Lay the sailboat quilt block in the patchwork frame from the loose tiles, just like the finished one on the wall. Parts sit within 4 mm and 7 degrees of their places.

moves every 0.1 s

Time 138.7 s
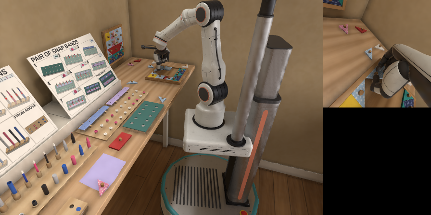C532 R491655621501600501504498600005t524546655i525583656m509562599r486558588l470557579e551543507

R500497499t501500500i500502500m500500502r500500502l500500501
R500492499t501502500i500502500m500500503r500500503l500500502
R498487501t500502500i500502500l500500502
R493482504500500501500m499500503r500500503l500500502
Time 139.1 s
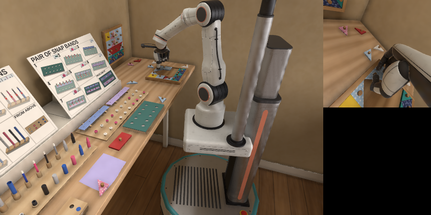C532 R491652621501600502504498600005t525547655i525585656m509562601r486558590l469557581e552543507

R486482508500500502500m499500503r500500503l501500502
R478488514500500504500t500501500m500500503
R470495520500500505500m500500502r500499502l501499501
R462498526500500506500l500499501
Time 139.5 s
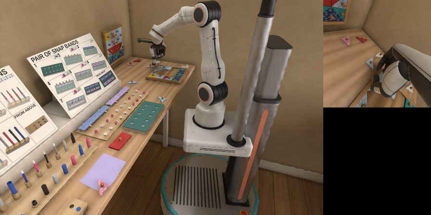C532 R481647627496600501504499600005t524548655i525586657m509562604r486558593l470556583e548545511

R457499529500500507500l500499501
R456499530501500508500m500500501
R455498530501500508500
R456498529501500508500
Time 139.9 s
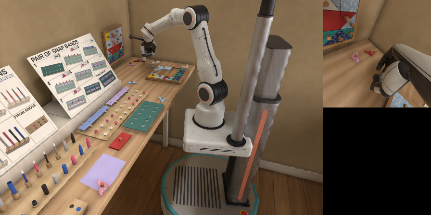C532 R462646640487599500504500600004t525548655i525586657m509562605r486557594l469555584e538551524

R459499527502501508500
R465499523502501507500
R472500517502500506500
R482503511502500505500
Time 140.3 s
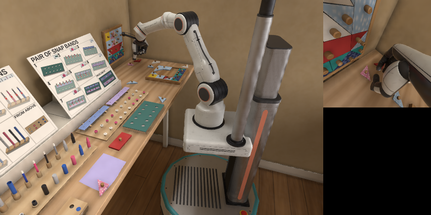C532 R445646651478598501504500600004t525548655i525586657m509562605r486557594l469555584e530559534

R490505506
R496503502
hold
hold
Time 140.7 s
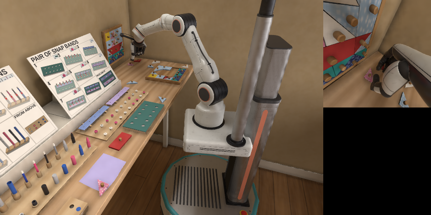C532 R442648652476597502505499600004t525548655i525586657m509562605r486557594l469555584e528561535

hold
hold
R501498499
R501497499
hold
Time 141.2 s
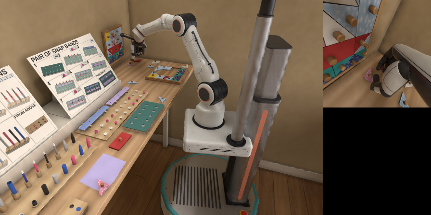C532 R442647652476597502505499600004t525548655i525586657m509562605r486557594l469555584e528561535

hold
hold
R497502499
R493506498
R491510498
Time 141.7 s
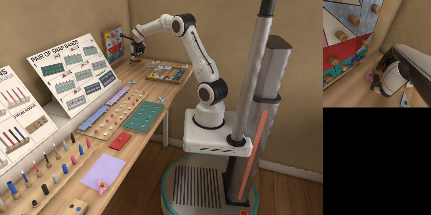C532 R441649652476597502505499600004t525548655i525586657m509562605r486557594l469555584e527562536

R491512499
R494513499
R497513499
R499511499
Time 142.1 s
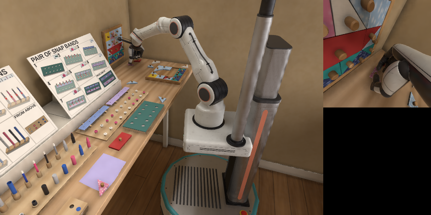C532 R438655652476597502505499600004t525548655i525586657m509562605r486557594l469555584e525564538

R500507499
hold
hold
hold
R501499499t500505500i500495500
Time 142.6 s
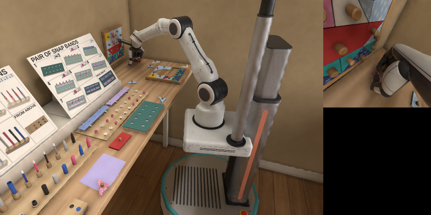C532 R438657652476597502505499600004t525548655i525586657m509562605r486557594l469555584e524565538

hold
Ri501495500
Rt500499500i500499500
Rt500500499i500498499m500500498r500500498l501500499
Rm500500496r500501496l501501497
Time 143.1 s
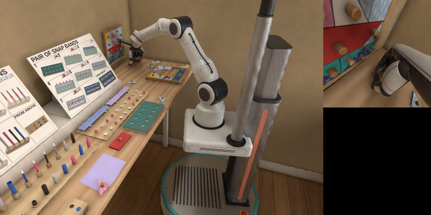C532 R438657652476597502505499600000t525551655i526582657m509562605r486557594l469555584e524565538

Rt500502499i500498499m500500496r500500496
Rm500500496r500501496l500501497
Rm500500497
Rr500501498
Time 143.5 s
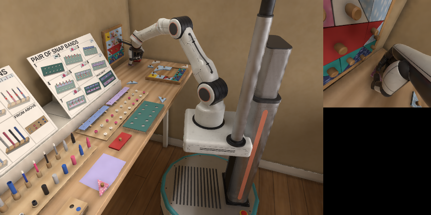C532 R438657652476597502505499600000t524551655i526581657m509562599r486558588l469557580e524565538

Rl501500499
R501496499
R501490498
R501482498500499500500
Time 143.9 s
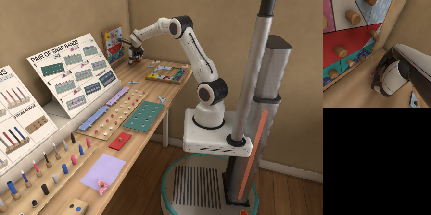C532 R438655652476597502505499600000t524551655i526581657m509562599r486558588l470557579e524565538

R502476497500497500500
R504476495500493500500
R507479491500488500500
R508484488499484500500
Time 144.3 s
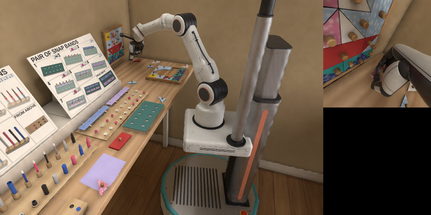C532 R439646649476597499491499600000t524551655i526581657m509562599r486558588l470557579e528561535

R508490487499482501500
R508495487500481501500
R510497488500481501500
R510498487499481501500
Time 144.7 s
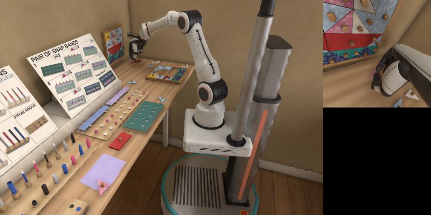C532 R442644642477597492464499593000t524551655i526581657m509562599r486558588l470557579e534557533

R510498487499482501500
R509499486499481501500
R510499486499480501500
R510499485499479500500
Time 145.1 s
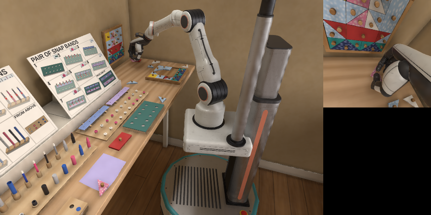C532 R447644635481597486439499579000t524551655i526581657m509562599r486558588l470557579e538556534

R510499484499478500500
R510499482499476501500
R511498480499474501500
R513498478499470500500
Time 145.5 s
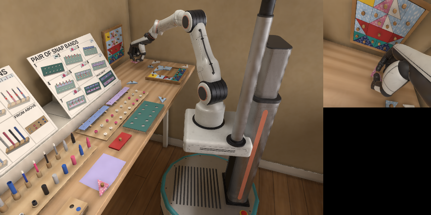C532 R452643625487597481414499551000t524551655i526581657m509562599r486558588l470557579e540557537

R513499477498467500500
R514500476498466500500
R515500474498465500500
R515500475498467500500
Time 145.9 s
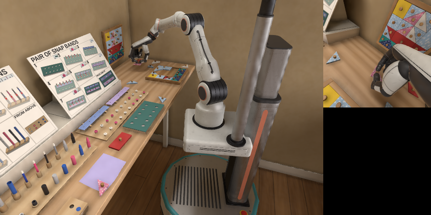C532 R460643613498598478400498502000t524551655i526581657m509562599r486558588l470557579e539562544

R513502479497472499500
R510507483497478499500
R507512488497485499500
R504514492498491499500
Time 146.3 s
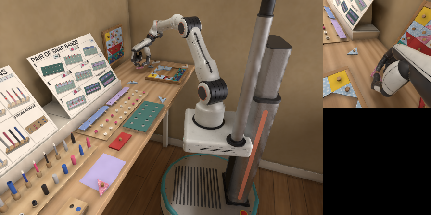C532 R465646607504597477403498475000t524551655i526581657m509562599r486558588l470557579e537567549

R502514496
R501509498
R501504499499500499500
hold
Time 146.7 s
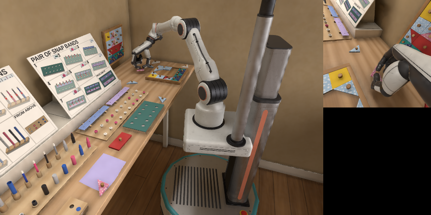C532 R465651606506597476404499472000t524551655i526581657m509562599r486558588l470557579e536569550

hold
hold
R500506499500501500500
R500512500
R500512500
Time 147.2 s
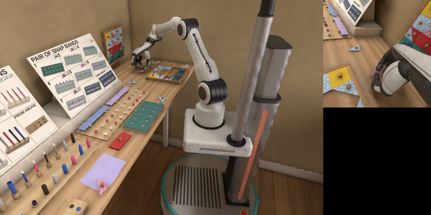C532 R465653606506597476404499473000t524551655i526581657m509562599r486558588l470557579e535570551

R501508500
R501504499
R501501498
R501500498
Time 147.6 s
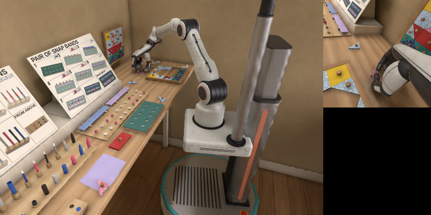C532 R465656606506597476404499473000t524551655i526581657m509562599r486558588l470557579e535571551

R501501499
hold
hold
hold
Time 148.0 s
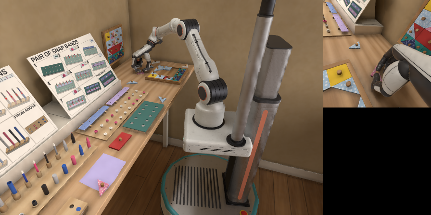C532 R465657606506597476404499473000t524551655i526581657m509562599r486558588l470557579e535571551

Rt500501500
Rt499500500i500499500
Rt500499500i500501500
Rt500498500i500502500
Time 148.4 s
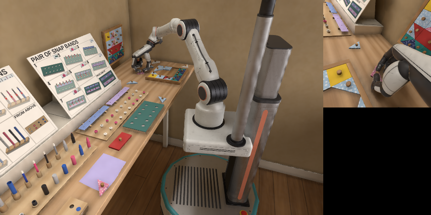C532 R465657606506597476404499473000t524550655i526582657m509562599r486558588l470557579e535571551

Rt501497500i500503500
hold
Rt500499500i499502500m500500503r500500503l500499502
hold
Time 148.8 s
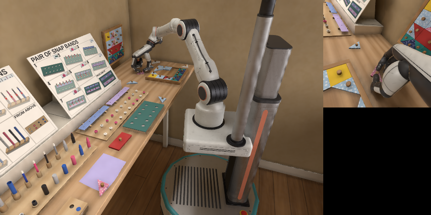C532 R465657606506597476404499473004t525548655i525585657m509562601r486558589l470556580e535571551

R500496499m500500503r500500503l500500502
R500491499m500500503r500500503l500500503
R501484499501502500500m500500503
R501478498501506501500r500499502
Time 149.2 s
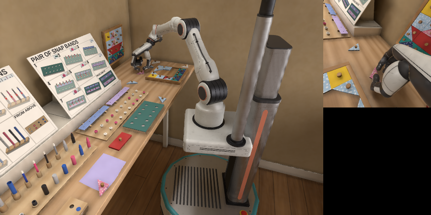C532 R465652606505597476403499475004t524548655i525586657m509561604r486558593l469556584e536569550

R502477498502512501500m499501502l501500501
R503481499503519500500
R503487499504525500500
R504493498505530500500
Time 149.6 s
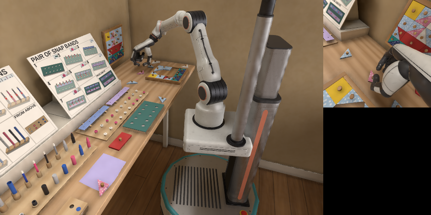C532 R464646607499598480400500506004t524548655i525586657m509562605r486557594l470556584e541559540

R505498498506533500500
R504499498506535499500
R503499498506533499500
R503499498506529498500
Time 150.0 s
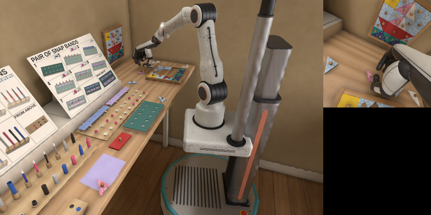C532 R464646608492599488415499553004t524548655i525586657m509562605r486557594l470556584e548548522

R503499498505525497500
R502499498504521497500
R501499498504517498500
R501499498503515498500
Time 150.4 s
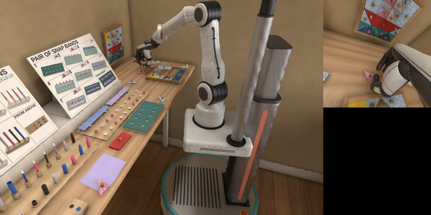C532 R464646610492600495435499576004t524548655i525586657m509562605r486557594l470556584e551544512

R501499498502515497500
R501499498502514497500
R500500499502514497500
R500499499502514497500
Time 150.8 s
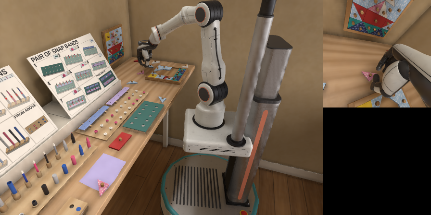C532 R464646610495600498453499588004t524548655i525586657m509562605r486557594l470556584e551544508

R501500498502514497500
R501500498502514497500
R501500499501516497500
R501501500501518497500
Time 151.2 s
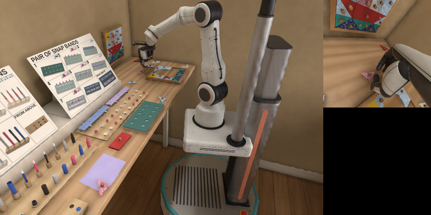C532 R465646611497600500475499597004t524548655i525586657m509562605r486557594l470556584e550543506

R501503499501518496500
R501506499501514497500
R500506500501508498500
hold
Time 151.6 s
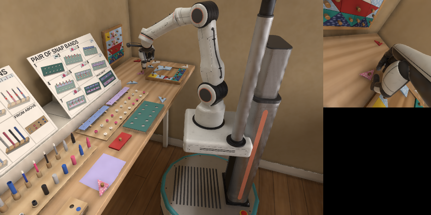C532 R465649612500600501492499600004t524548655i525586657m509562605r486557594l470556584e546544508

hold
R501500499500500499500
R501500499
hold
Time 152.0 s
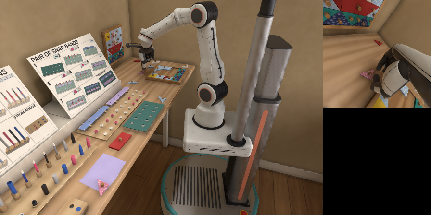C532 R465649612501600501492499600004t524548655i525586657m509562605r486557594l470556584e546544508

R499502500
R497510500
R496516501
R495517501
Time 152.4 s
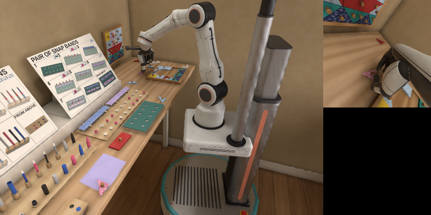C532 R464654612501600501492499600004t524548655i525586657m509562605r486557594l470556584e544545510

R496514500
R498511499
R500507499
R500502500
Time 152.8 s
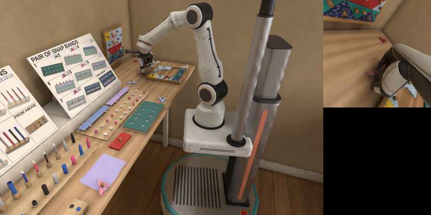C532 R463658612501600501492499600004t524548655i525586657m509562605r486557594l470556584e541546512

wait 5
R500501500
hold
hold
hold
Rt500502500i500498500
Rt500505500i501495500
hold
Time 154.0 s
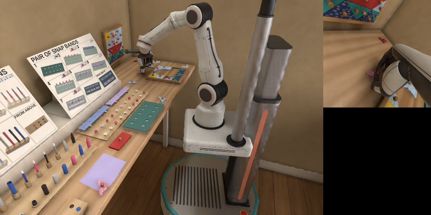C532 R463658612501600501492499600000t524551655i526583657m509562605r486557594l470556584e541546512

Rt500499500i500495500
Rt500499500i499500500
Rt500501499i500499499m500500498r500500498l500500499
Rm500500496r500501496l500500497
R501500499m500500495r500500496l500500496
R501495499m500500496r500501497
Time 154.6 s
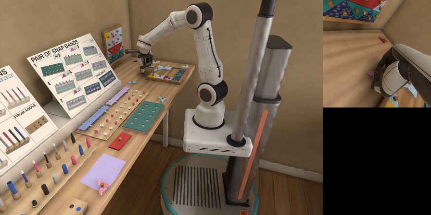C532 R463658612501600501492499600000t524551654i526581656m509562601r486557590l470556581e541546512

R501488499
R502479499500499500500
R504474498500497500500m500500499r499500499l501501499
R509474498500491500500
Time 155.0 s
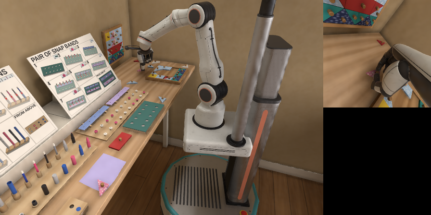C532 R463651612501600501490499599000t524551654i526581656m509562599r486558589l470556580e544545509

R513478498500486500500
R516487497500484500500
R516494497500483501500
R517498496499483501500
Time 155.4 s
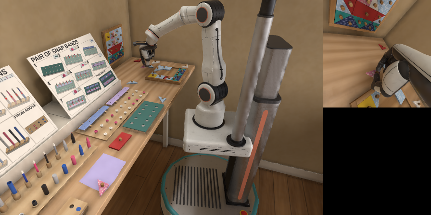C532 R469645610501600502467498594000t524551654i526581656m509562599r486558588l470557579e552543504

R516499497499484500500
R514499497500485500500
R513500497500486501500
R513500497500487501500
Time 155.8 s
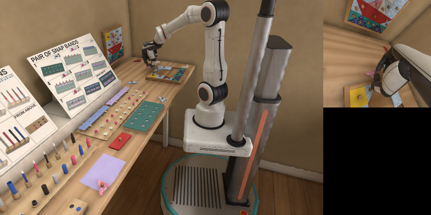C532 R475645608501600502446498584000t524551654i526581656m509562599r486558588l470557579e556542501

R513500497499487500500
R514501497499485500500
R515500497500484500500
R515500497500484500500
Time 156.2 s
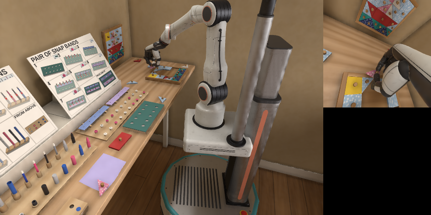C532 R481645605500600503429498571000t524551654i526581656m509562599r486558588l470557579e558542501

R516500497499484500500
R517501496499482500500
R518502495499480500500
R515508496499483500500
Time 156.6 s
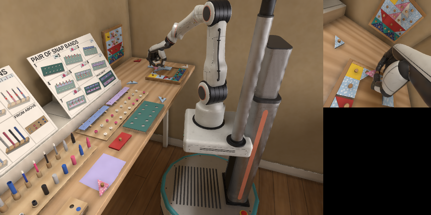C532 R489645603500600503413498549000t524551654i526581656m509562599r486558588l470557579e558542503

R510514497499489500500
R506516498499494500500
R502513499
R500507499
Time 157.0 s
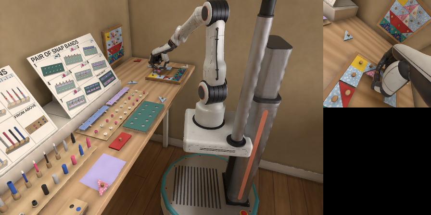C532 R492651602499600502408498539000t524551654i526581656m509562599r486558588l470557579e558543507

R500502499
hold
hold
R500501499500501500500
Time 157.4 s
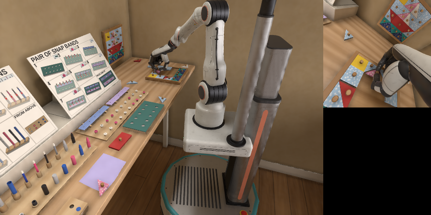C532 R492652602499600502408498539000t524551654i526581656m509562599r486558588l470557579e558543508

R500503499500502500500
R501505499
R500506499
R498505499
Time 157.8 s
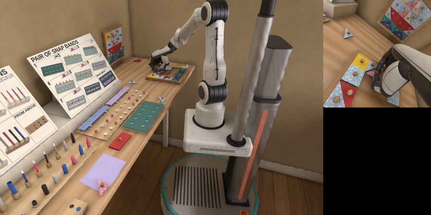C532 R492654602499600502409498541000t524551654i526581656m509562599r486558588l470557579e557543508

R495502498
R496501498
hold
hold
